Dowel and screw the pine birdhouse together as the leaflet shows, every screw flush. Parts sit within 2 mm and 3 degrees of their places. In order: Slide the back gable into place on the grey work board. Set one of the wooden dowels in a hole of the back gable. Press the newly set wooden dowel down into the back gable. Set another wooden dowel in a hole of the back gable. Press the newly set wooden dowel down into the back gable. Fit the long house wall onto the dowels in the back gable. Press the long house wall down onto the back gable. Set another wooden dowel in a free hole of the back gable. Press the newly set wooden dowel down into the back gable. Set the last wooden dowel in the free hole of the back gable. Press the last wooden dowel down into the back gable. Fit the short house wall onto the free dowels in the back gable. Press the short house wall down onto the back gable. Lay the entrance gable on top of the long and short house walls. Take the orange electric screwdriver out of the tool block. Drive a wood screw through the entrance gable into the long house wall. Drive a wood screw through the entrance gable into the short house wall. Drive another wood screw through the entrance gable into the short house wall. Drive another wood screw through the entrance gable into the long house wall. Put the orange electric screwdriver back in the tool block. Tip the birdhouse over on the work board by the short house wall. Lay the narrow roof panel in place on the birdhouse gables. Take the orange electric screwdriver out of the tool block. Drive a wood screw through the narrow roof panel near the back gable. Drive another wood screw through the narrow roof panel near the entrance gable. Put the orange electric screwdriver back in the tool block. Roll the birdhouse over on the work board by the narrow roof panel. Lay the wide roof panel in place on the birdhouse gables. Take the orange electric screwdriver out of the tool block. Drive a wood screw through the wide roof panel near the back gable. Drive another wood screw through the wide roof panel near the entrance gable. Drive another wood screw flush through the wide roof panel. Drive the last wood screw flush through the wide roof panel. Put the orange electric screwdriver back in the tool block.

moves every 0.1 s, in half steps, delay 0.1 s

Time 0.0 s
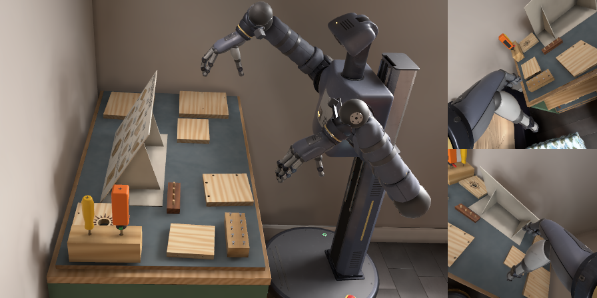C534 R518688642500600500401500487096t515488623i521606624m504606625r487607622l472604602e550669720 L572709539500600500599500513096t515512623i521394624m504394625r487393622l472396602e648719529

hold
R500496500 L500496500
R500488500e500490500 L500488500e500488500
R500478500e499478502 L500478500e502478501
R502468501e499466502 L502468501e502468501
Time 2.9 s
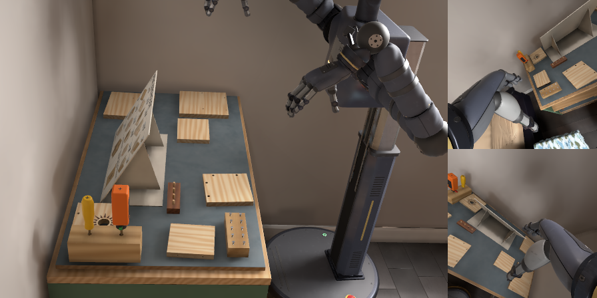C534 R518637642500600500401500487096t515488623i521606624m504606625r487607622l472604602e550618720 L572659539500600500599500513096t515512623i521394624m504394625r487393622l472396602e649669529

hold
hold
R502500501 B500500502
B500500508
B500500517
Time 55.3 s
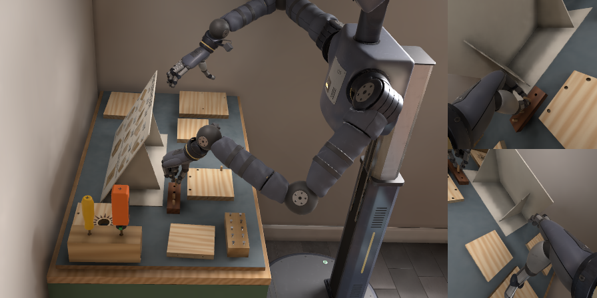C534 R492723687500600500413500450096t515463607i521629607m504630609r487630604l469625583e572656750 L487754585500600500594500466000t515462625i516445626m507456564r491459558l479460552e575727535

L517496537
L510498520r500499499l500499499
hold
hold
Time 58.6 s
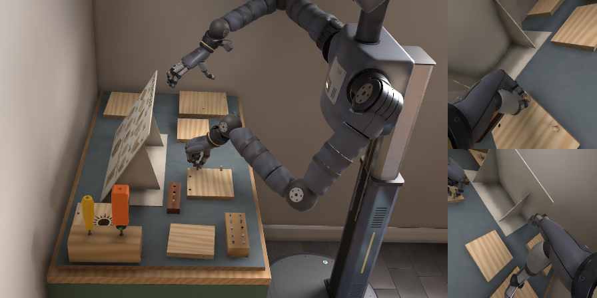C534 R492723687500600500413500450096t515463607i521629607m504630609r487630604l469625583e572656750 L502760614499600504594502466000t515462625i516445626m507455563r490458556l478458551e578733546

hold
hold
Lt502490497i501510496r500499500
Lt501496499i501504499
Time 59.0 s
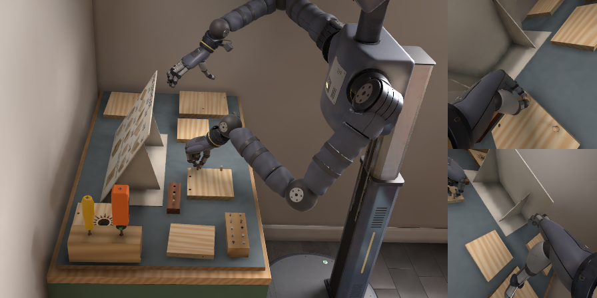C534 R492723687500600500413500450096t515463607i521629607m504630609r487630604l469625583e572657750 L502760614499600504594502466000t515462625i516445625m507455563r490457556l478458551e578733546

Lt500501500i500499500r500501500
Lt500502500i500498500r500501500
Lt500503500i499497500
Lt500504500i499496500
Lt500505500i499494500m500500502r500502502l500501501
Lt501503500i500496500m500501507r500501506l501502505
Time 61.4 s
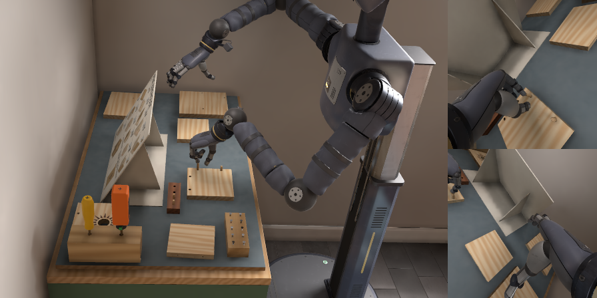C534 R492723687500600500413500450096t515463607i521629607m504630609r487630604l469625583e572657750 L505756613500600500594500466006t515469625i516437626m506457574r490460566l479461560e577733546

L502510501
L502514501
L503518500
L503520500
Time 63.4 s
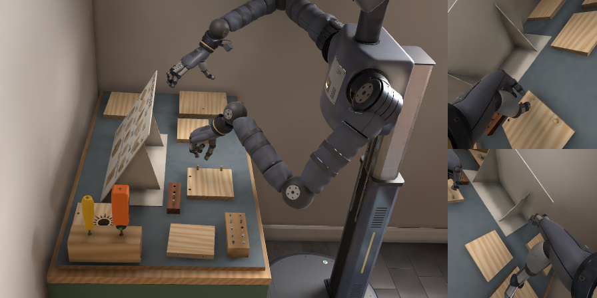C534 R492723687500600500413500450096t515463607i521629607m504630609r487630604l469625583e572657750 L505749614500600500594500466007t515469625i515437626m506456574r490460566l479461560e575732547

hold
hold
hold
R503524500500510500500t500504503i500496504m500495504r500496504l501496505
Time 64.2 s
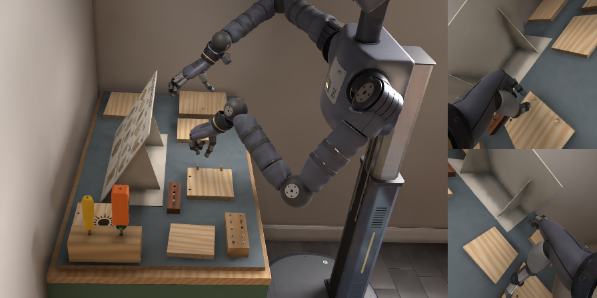C534 R493736686500600500406500465096t515468610i521625611m504625613r487626608l470621588e570659750 L505748614500600500594500466006t515469625i516438625m506456574r490460566l479461560e574731547

R505596496498538503500t500503502i500496503
R504578498498530503500t500503502m500498501 L500500500
R504556498500522503500t500502501i501500500
R503528500502514501500t500506503i500496502m500497501
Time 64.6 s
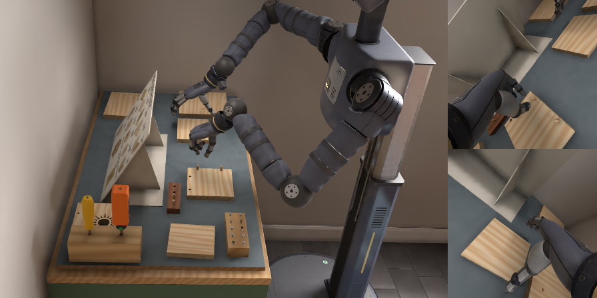C534 R494755686498600499401498490096t515471613i521620614m504621616r487622612l472617592e564669746 L505748614500600500594500466006t515469625i516438625m506456574r490460566l479461560e574731547

R500508500500504500500t500500499i500500501m500501500
R500500500t500505503i500497502m500498501
Rt500499499i500502499m500501499e498496499
Rm500501500
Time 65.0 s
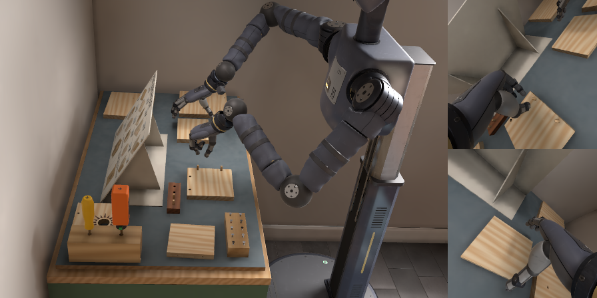C534 R494758686498600500400498494096t515475615i521619616m504620617r487622612l472617592e563672745 L505748614500600500594500466006t515469625i516438625m506456574r490460566l479461560e574731547

Ri500502499
R500502500t500498499
R500516500
R500530500
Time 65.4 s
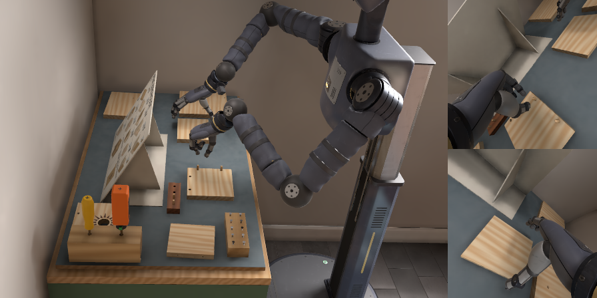C534 R494758686498600499400498494096t515475615i521621615m504621616r487622612l472617592e563671745 L505748614500600500594500466006t515469625i516438625m506456574r490460566l479461560e574731547

R500536500
R501534498
R501532498
R500528500e491512491
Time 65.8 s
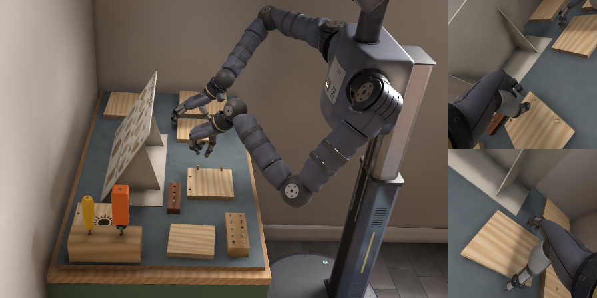C534 R494766686498600500400498494096t515474614i521621615m504621616r487622612l472617592e561675743 L505748614500600500594500466006t515469625i516438625m506456574r490460566l479461560e574731547

R500516500e494502495
hold
hold
hold
Rt500503502i500495503m500495503r500496503l500498502
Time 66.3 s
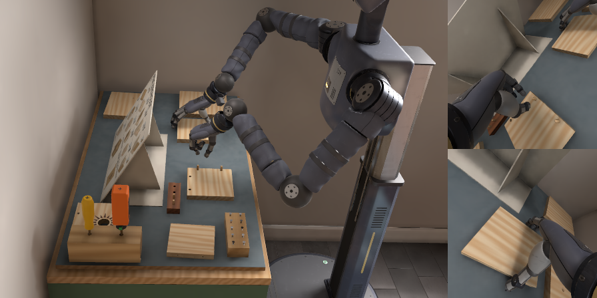C534 R494769686498600500400498494096t515474614i521621615m504621616r487622612l472617592e560676742 L505748614500600500594500466006t515469625i516438625m506456574r490460566l479461560e574731547

Rt500505503i500494504m500494504r500495504l500497503
Rm500494504l500496503
Rt500502502i500496503m500494503r500495503l500496503
Rt500497498m500494503r500494503l500496504
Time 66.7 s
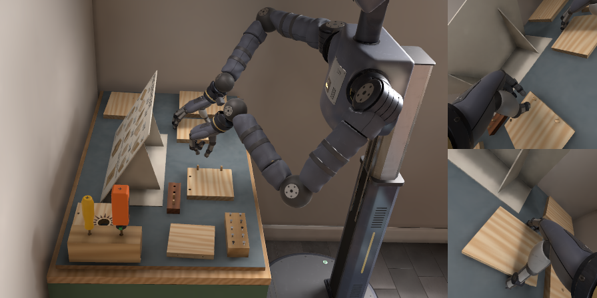C534 R494769686498600500400498494096t515477617i521616618m504615620r487617616l472614595e560676742 L505748614500600500594500466006t515469625i516438625m506456574r490460566l479461560e574731547

Ri500500499m500495503r500495503l500495504
Ri500501499m500495503r500496503l500494505
Rm500494503r500496503
Rm500493503r500495503l500496503
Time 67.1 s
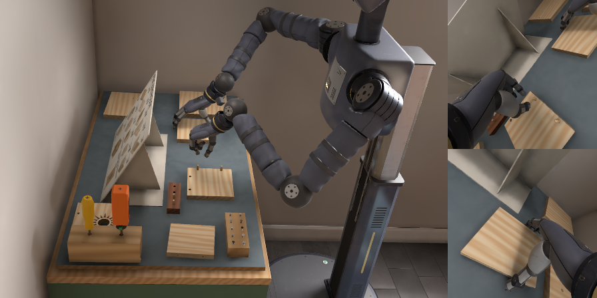C534 R494768686497600500400497494096t515474615i521615618m504612623r487612619l472608600e560676742 L505748614500600500594500466006t515469625i516438625m506456574r490460566l479461560e574731547

Rm500493502r500494502l500495503
Rm500492502r500499500l500495503
Rm500492501
hold
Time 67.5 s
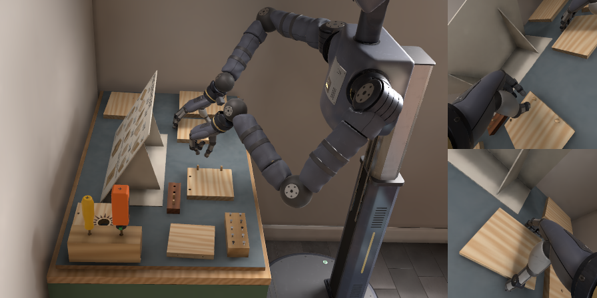C534 R494768686497600500400496494096t515474614i521616618m504610624r487609621l472602603e560676742 L505748614500600500594500466006t515469625i516438625m506456574r490460566l479461560e574731547

hold
Ri500499500m500499500l500503498
Rt500507504i500496502m500497501r500499500
Rt500514506i500492503m500495501r500498501
Rt500517507i500491503m500493501r500497501
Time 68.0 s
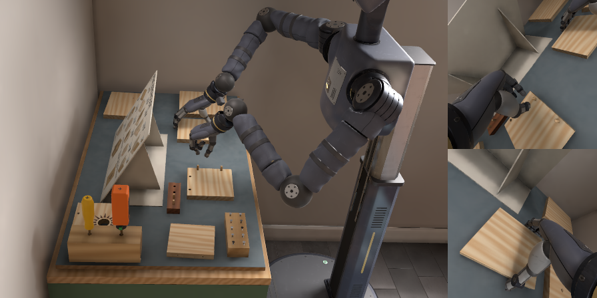C534 R494768685497600500400497494096t515476616i521614619m504610624r487609620l472604602e560676742 L505748614500600500594500466006t515469625i516438625m506456574r490460566l479461560e574731547

Rm500491502r500495501
Ri500491503m500488502r501492502l500499501
hold
Rt498510503m500487503r501493502
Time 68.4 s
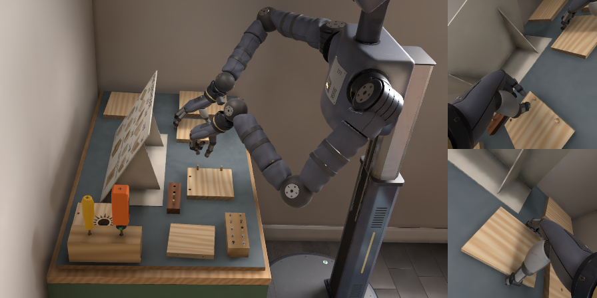C534 R495768686497600499400497493096t516481619i521612619m504611624r487610620l472604602e560676742 L505748614500600500594500466006t515469625i516438625m506456574r490460566l479461560e574731547

Rt498510502
hold
Lt500504501i499493501m500500504r500500501
Rt497509502 Lt499517502i500479503m499496521r500502512l501501504
Lt500533501i502466501m498475542r498491538l501500525
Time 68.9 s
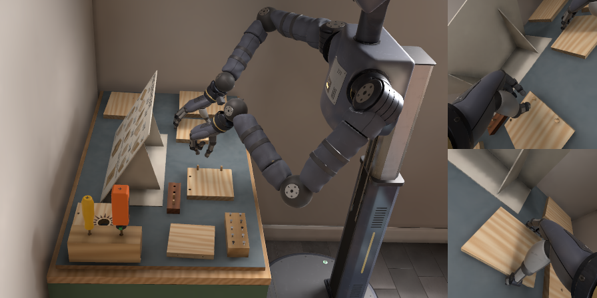C534 R494768686497600499400497493096t517481619i521612620m504610624r487610620l472603603e560676742 L505748614500600500594500466009t515470625i515435626m506457577r490460566l479461560e574731547

Lt500538498i503466498m498452545r496455554l497476546
Rt495508502i500490504r501493502 Lt501529496i502476495m499443529r496434542l492442541
Li504488497m500464510r499448519l492437519
Lm500479501r501470501l496460499
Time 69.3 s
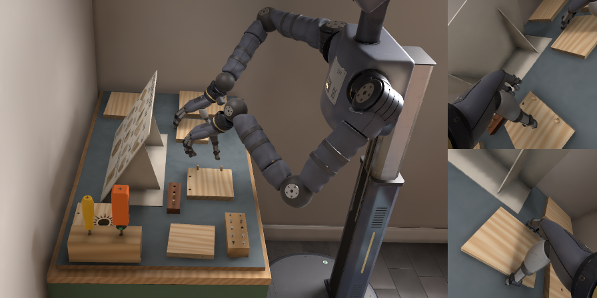C534 R494768685497600499400497494096t516480619i521612620m504610624r487610620l472603603e560676742 L505748614500600500594500466096t515511624i518398625m504402625r486404623l473413610e574731547

Lr501489498l500483493
R502502501 L498498499t500497501i501504501m500505500r500502499l501504502
R502486501t495508502m501488502r501493502 L500480493499506502500t500489501i500512501m500511499r500510499l500510504
R500464500 L501456486500512503500i500512501m500511500r500511500l500509504
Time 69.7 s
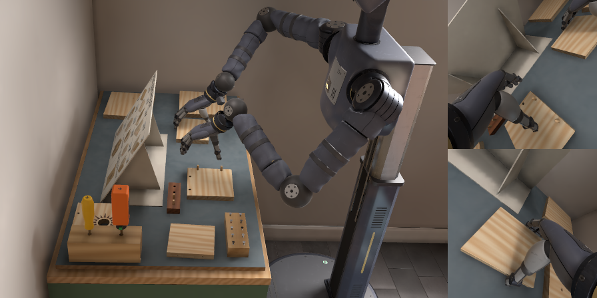C534 R495768686497600499400497494096t516480619i521612620m504610625r487609620l472603603e560676742 L505747614500600500594500465096t515511623i521397625m504399626r487398622l472402606e574731547

R500446497 L502432477499520504500t500487501i500511500m500512500r500511500l500509502
R501440491498502496500 L503414468500524507500t499489500i500510500m500512500r500512500l500508501e474462461
R502442470493508485500 L506404465500528507500t500488500i500511500m500512500r500512500
R505448445489514475500 L504400464501530506500t500490500i500510500m500511500r500512500l500505500
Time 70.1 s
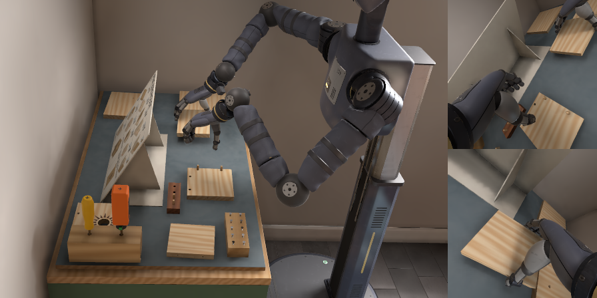C534 R495757684500600498400500496096t515479619i521611621m504609625r488609620l472603603e562672744 L505731608495600499587504451066t515495625i521413626m504415625r487413622l472415609e569726541

R507456429485516467500i500492502r500492502e456470466 L503398462499530504500t500490500i500509500m500505500r500505500l500505500
R507462421483518463500e452472458 L501398464498528506500t500497500i500504500m500504500r500504500e480470483
R509464420481520462500e454480454 L502404467500528507500t500497500i500503500e472450477
R512466422481520462500e458488455 L504414471499526504500t500501500m500501500e472444470
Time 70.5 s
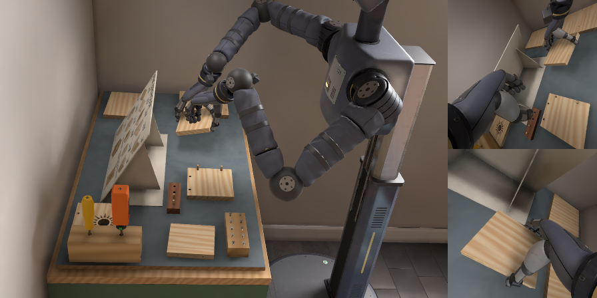C534 R498746666528595483405529508096t515479619i522611620m504609625r488609620l472603603e551664735 L506706599490599501571508430048t515486625i521422626m504423625r487422622l472421609e562713533

R510466421480520463500e463494456 L504430474500520503500t500495499i500504499m500501499
R510466421480520463500e466496455 L503450482500514503500t500497500i500501500m500501500
R512468422481520462500t497509502i499492503 L500474490t500496500i500502500m500501500
R512468422481518462500 L500492497500502500500t500500501i500498500m500500501
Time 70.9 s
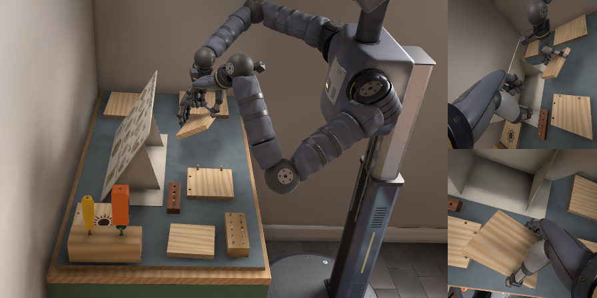C534 R501739650546582466417553515096t515479619i521611620m504609625r488609620l472603603e545663727 L506695595487599502563509423043t515483624i521425625m504424625r487422622l472421609e558706531

R513468421481518462500 Lt500501500
R513468421481520462500 Lt500501500
R513468421480520463500t497508502r500491503
R515470422480520463500e479516458
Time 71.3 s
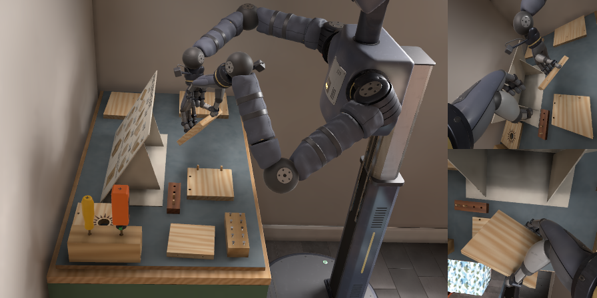C534 R504732631561559448439578516096t515480619i521611621m504609625r487609620l472603603e538666717 L506694595488599502563509423045t515483625i521423625m504423626r487422622l472421609e558706530

R513470423481520462500e482518457
R513470423483520463500r501490503e485524459
R515472425481518464500e487524461
R514474429482518467500e489522465
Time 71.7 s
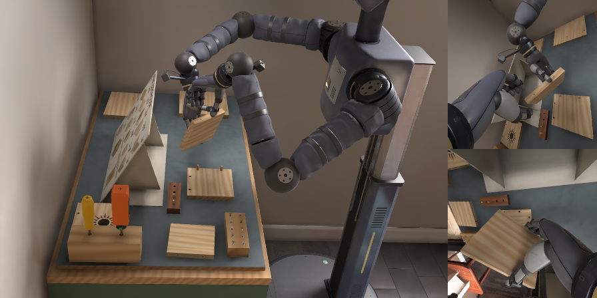C534 R507724613565532431466593511096t516479618i521611621m504609625r487609621l472603603e534671708 L506695595488599502563509423045t515483625i521423625m504423626r487422622l472421609e558706530

R512478442486514472500
R509484460490510480500r500489503
R505490479494506491500
hold
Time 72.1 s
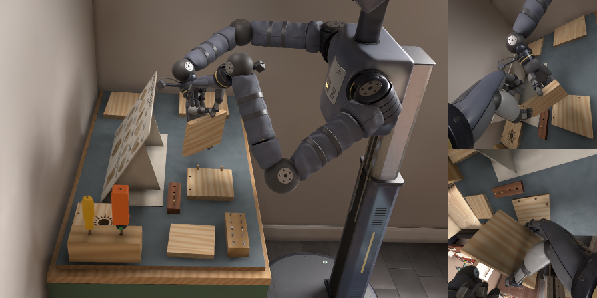C534 R509719601563513423485599504096t516479618i521611621m504609625r487608621l472603603e532675701 L506695595488599502563509423045t515483625i521423625m504423626r487422622l472421609e558706530

hold
R502500501500500500500
R500500500 L498502499
L495514496501496496500
L492528494502492494500
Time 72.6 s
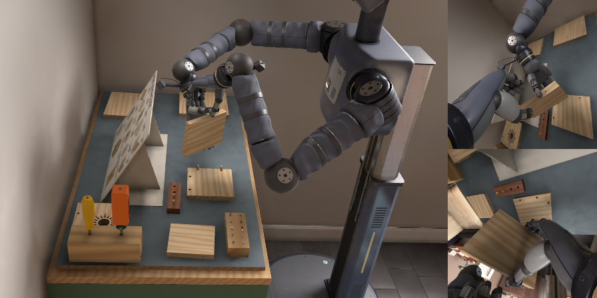C534 R509719601562512423486599504096t516479618i521611621m504609625r487608621l472603603e532675701 L506695595488599502563510423045t515483625i521423625m504423626r487422622l472421609e558706530

Rt495509502i501492502m502489501r501490502 L492536497502492494500
L494538498504494495500
L496538499
L497538500
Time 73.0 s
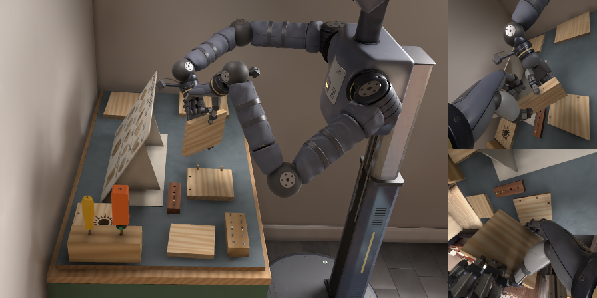C534 R509719601562512423486599504096t516479618i521610621m504608625r487608621l472603603e532675701 L504702594492600504567508426045t515483625i521423625m504423626r487422622l472421609e561710530

L499534502
L499530502
L499518502
hold
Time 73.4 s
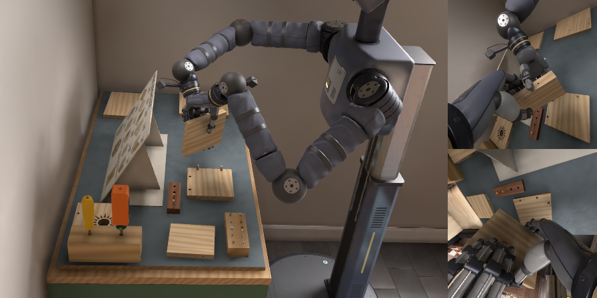C534 R509719601562512423485599504096t516479618i521610621m505608625r487608621l472603603e532675701 L504710595492600504567508426045t515483625i521423625m504423626r487422622l472421609e565714529

hold
Lt500495500i500504500m500505500r500504500l500504500
Lt500494500i500505500m500506500r500505500l500505500
Lm500506500r500505500l500505500
Lt500495499i500504500m500506499r500505500l500505500
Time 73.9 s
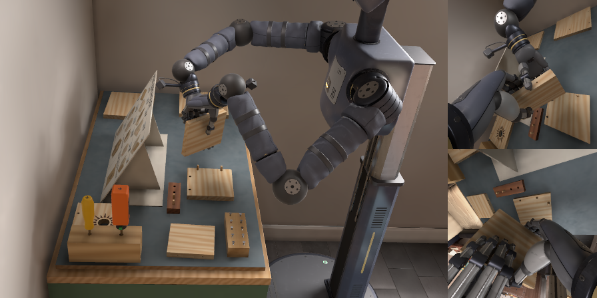C534 R509719601562512423485599504096t516479618i521610621m505608625r487608621l472603603e532675701 L504710595492600504567508426038t515480625i521426625m504427626r487425622l472424609e565714529

Lt500495499i500504500m500506499r500505500l500505500
Lt500496500i500504500m500506500r500505500l500505500
Li500504500m500505500r500505500l500505500
Lt500497500i500504500m500504500r500505500l500505500
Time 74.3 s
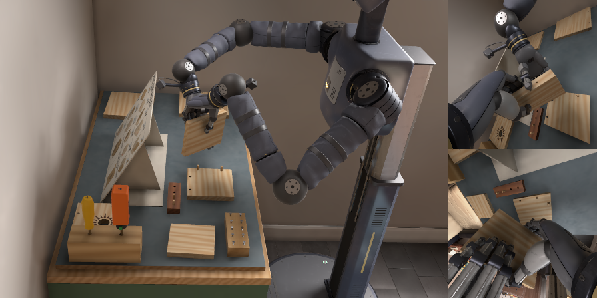C534 R509719601562512423485599504096t516479618i521610621m505608625r487608621l472603603e532675701 L504710595492600504567508426026t515474624i521431625m504434625r488431622l472430609e565714529

Rr501491502 Lt500496500i500504500m500505500r500506500l500505500
Lt500496500i500504500m500505500r500506500l501506500
Lt500496500i500504500m500505500r500506500l501506500
Lt500499500i500504500m500500499r500506500l500505500
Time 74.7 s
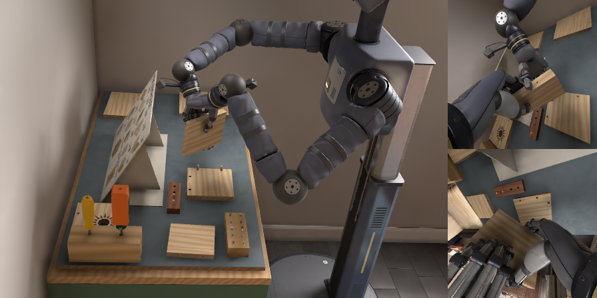C534 R509719601562512423485599504096t516479618i522610621m505608625r488608621l472603603e532675701 L504710595492600504567508426018t515471624i521436625m504439626r488438622l472436609e565714529

Lt500501500i500505500m500499500r500506500l500505500
Li500505500r500501499l500505500
Li500505500l500505500
Lt500498500i500501500m500501500r500501499
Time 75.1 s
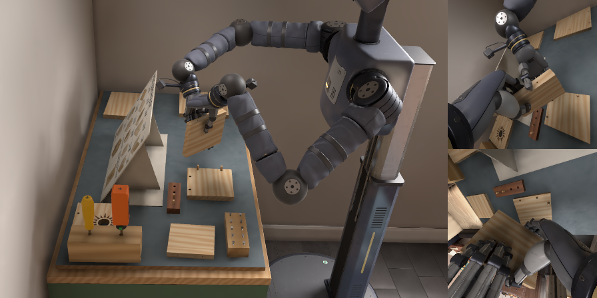C534 R509719601562512423486599504096t516479618i522610621m505608625r488608621l472603603e532675701 L504710595492600504567508426017t516472625i521441625m504439626r487443622l472442609e565714529

Lt500489498i500504499m500503499r500501500l501500500
Lt501480494i500508497m500505498r500501500l501499500
Lt502475491i500511495m500506497r501503499
Li499512495l500501499
Lt502476492i499513495m500506498l500503499
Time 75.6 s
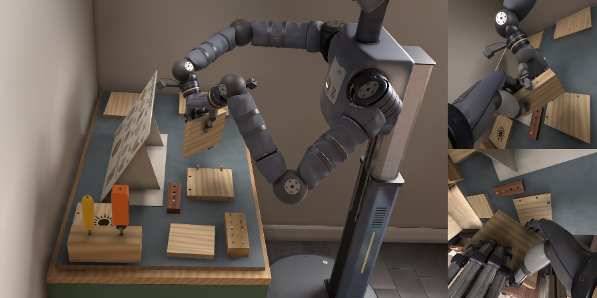C534 R509719601562513423485599504096t516479618i522610621m505608625r488608621l472603603e532675701 L504710595492600504567508426013t516469624i521442626m504441625r487442622l473443610e565714529

Lt502477492
hold
Rt501507502i500494502m500492501r500494502
Rt499502501i500498501m500497501r500498501
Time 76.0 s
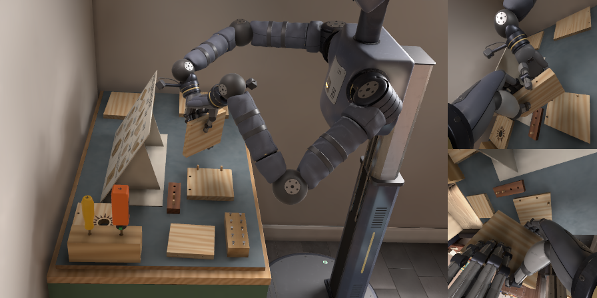C534 R509719601562512423485599504096t516479618i522610621m505608625r488608621l472603603e532675701 L504710595492600504567508426012t516469624i521442625m504442625r488443622l472444609e565714529

R502500501t500499500i500501500m500501500r500501500
Rt496498499i500502499m500502499r500502499l500502499
Rt502497498i500503498m500503498r500503498l500503498
Rt501496497i500504497m500504497r500504497l500504497
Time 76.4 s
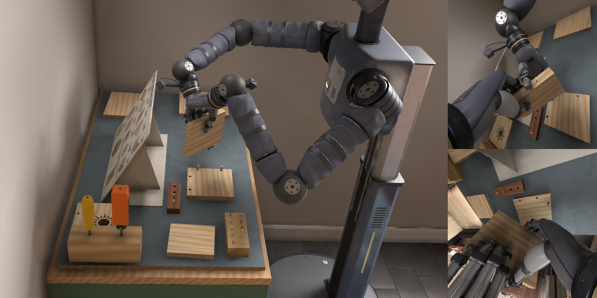C534 R509719601562512423485599504096t517477618i522612620m504611624r488610620l472603603e532675701 L504710595492600504567508426012t516469624i521442625m504442625r488443621l472445609e565714529

Rt501490492i500514489m500517487r500516488l499517486
Rt498488489i499515489m500516487r500518486l497520482
R500500500t498491491m500514488
Rt499495494r500507494
